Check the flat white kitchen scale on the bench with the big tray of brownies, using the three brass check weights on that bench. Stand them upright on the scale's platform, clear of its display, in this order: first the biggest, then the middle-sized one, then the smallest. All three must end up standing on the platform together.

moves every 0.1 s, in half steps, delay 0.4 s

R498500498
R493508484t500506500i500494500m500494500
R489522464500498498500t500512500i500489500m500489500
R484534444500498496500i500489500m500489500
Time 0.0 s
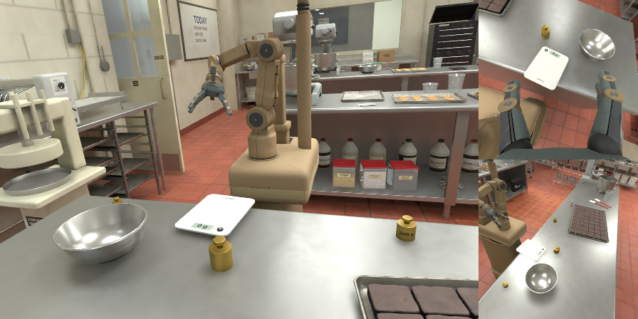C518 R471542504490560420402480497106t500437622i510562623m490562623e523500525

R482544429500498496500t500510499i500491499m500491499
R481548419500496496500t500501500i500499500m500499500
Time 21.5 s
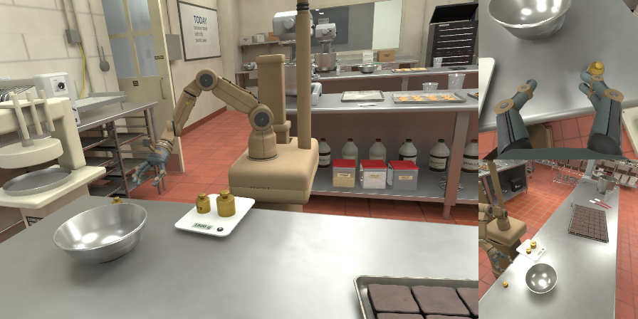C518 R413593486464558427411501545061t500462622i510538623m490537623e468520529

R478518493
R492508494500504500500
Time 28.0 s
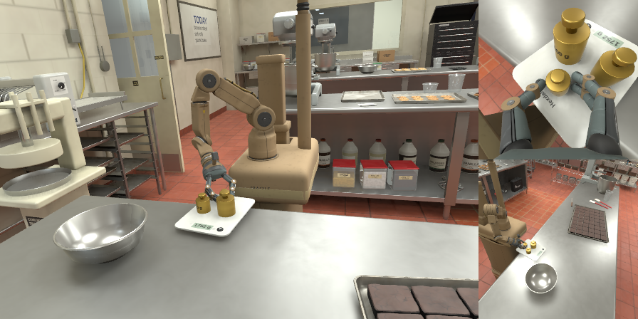C518 R478604474533557425409500460039t500473622i510527623m490527623e470520519

R476428549
R479434545
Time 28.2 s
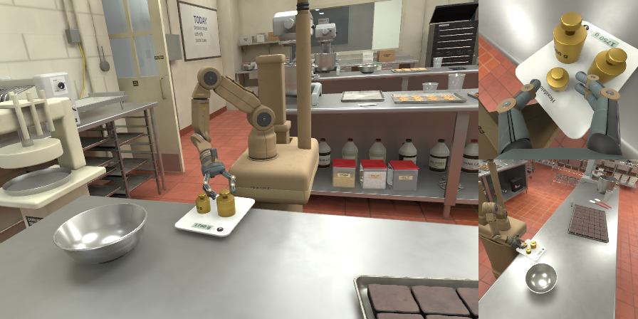C518 R477601476533558425408500460050t500467622i510532623m490531623e472517522

R481442537
R485454529
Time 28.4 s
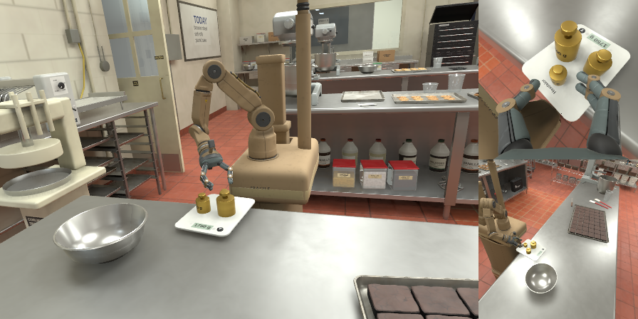C518 R475594481532558425408499460051t500466622i510532623m490532623e476512526

R489468518
R492484508
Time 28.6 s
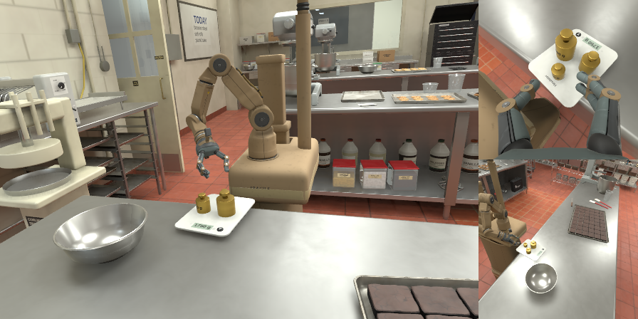C518 R472586487532558425408499460052t500466622i510532623m490532623e482508530

hold
R498500498
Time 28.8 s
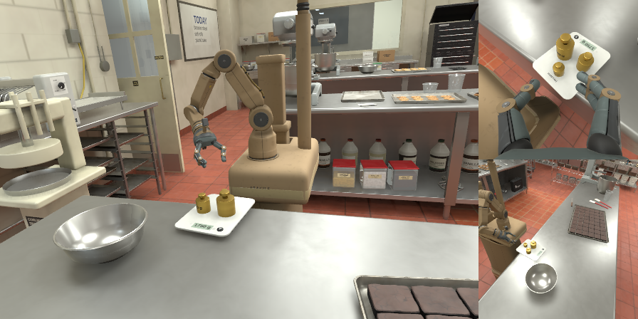C518 R470580492532558426408499460052t500466622i510532623m490532623e486505532

hold
hold
